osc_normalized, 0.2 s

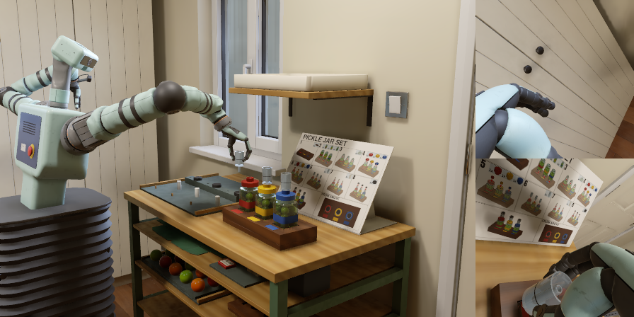R 521 -418 211, 0 1 -100, 58 -81 0, 24, tips 12 21 104, 21 58 105, 5 57 105. L 305 468 346, 0 -1 -100, -41 -91 1, 81, tips 13 10 103, 18 -89 104, 3 -90 105. Base. Camera -505 -1668 525, 62 76 -19, 77 -63 -1

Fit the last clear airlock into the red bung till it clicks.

[-0.069, -0.276, 0.036, -0.001, 0.005, -0.063, 0.77, 0.000, 0.000, 0.000, 0.000, 0.000, 0.000, 0.000, 0.000, 0.000, -0.001, -0.002, 0.001, 0.000, 0.000, 0.000, -1.00, 0.000, 0.000, 0.000, 0.000, 0.000, 0.000, 0.000, 0.000, 0.000, 0.000, 0.000, 0.000]
